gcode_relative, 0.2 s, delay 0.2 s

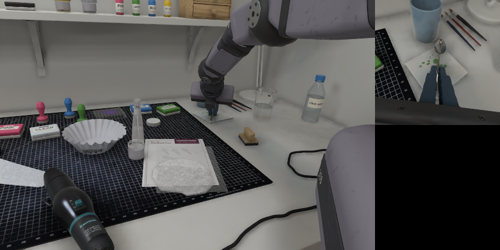R 421 -661 27, 12 -72 -68, -99 -17 0, 6. Camera 209 214 356, 30 -87 -40, -93 -35 5

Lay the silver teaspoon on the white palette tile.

G91 G1 X0.1 Y-0.2 Z-1.0 A0.0 B0.5 C0.0 S25.3
